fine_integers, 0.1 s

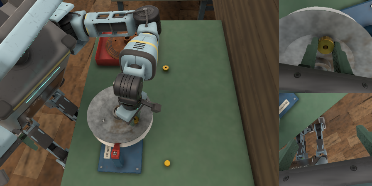R 354 -247 355, 0 0 -100, 0 -100 0, 110. L 479 79 151, 0 0 -100, -8 -100 0, 27. Base. Camera 712 -211 882, -31 45 -84, 87 49 -6
35419,-24732,35519,-31410,9,-18,11000,47916,7874,15107,-31378,1296,-25,2706,0,0,0

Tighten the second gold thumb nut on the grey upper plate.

35440,-24726,35517,-31416,3,-10,11000,47926,7840,15020,-30119,8905,-28,6,4,0,-1
